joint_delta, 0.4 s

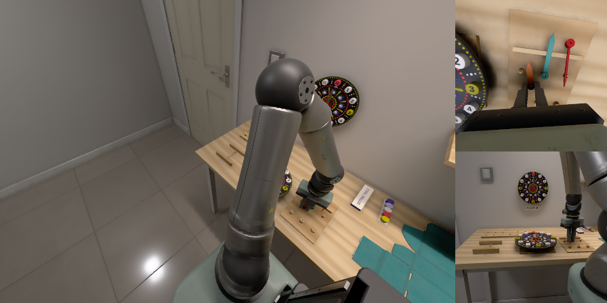R joints 50 27 -49 134 35 35 -50, 22 -346 29, -1 4 -100, -97 -24 0, 14. Torso joints 459. Base. Camera -7 97 672, 53 -46 -72, -66 -76 0

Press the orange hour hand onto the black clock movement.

R342430381485401570647487
